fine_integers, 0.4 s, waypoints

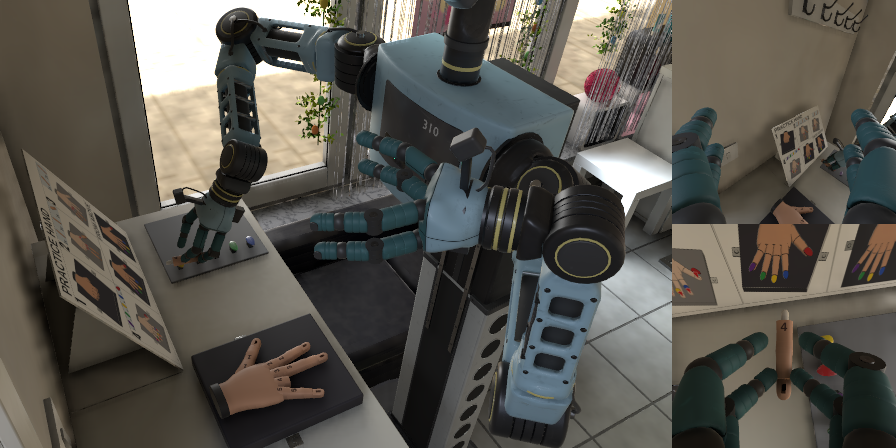R 428 -251 999, 49 -10 -87, -20 -98 0, 25, tips 19 -21 132, 19 20 131, -19 13 130, -19 -14 130. L 411 230 1452, 61 -79 -10, -78 -62 11, 112, tips 19 66 131, 19 -66 131, -19 -66 131, -19 66 131. Base. Camera 695 618 1804, -44 -63 -63, -85 53 6
42771,-25058,99939,29722,-2942,7916,2542,1858,-2114,13156,1857,2048,13121,-1857,1323,13001,-1857,-1401,13037,41093,22956,145158,17863,-7588,15362,11170,1856,6612,13103,1857,-6615,13100,-1857,-6615,13100,-1857,6615,13100,0,0,0

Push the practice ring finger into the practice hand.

40866,-11838,99941,29785,-2923,7931,2547,1858,-2116,13154,1857,1962,13123,-1857,704,12827,-1857,-769,12806,41116,23028,145138,17838,-7596,15372,11170,1856,6612,13103,1857,-6616,13100,-1857,-6616,13100,-1857,6616,13100,9,-10,3
